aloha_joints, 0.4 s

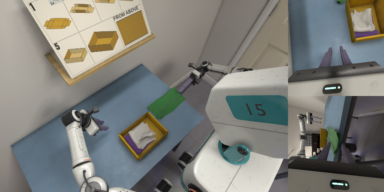R joints 54 67 -83 59 -16 85 -31, 438 -331 8, 7 95 -30, -1 -30 -96, 46. L joints 91 34 -93 57 -63 82 -76, 590 191 76, -5 -42 -91, -99 11 0, 33. Torso joints 291. Base. Camera 184 331 969, 36 -41 -84, -73 -68 2
[1.589, 0.590, -1.629, 0.990, -1.108, 1.425, -1.319, 0.26, 0.938, 1.161, -1.448, 1.032, -0.272, 1.489, -0.535, 0.36, 0.291, 0.000, 0.000, 0.000]

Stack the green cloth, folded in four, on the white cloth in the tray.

[1.590, 0.589, -1.630, 0.991, -1.108, 1.424, -1.318, 0.26, 0.930, 1.171, -1.446, 1.084, -0.265, 1.441, -0.512, 0.36, 0.291, 0.000, 0.000, 0.000]
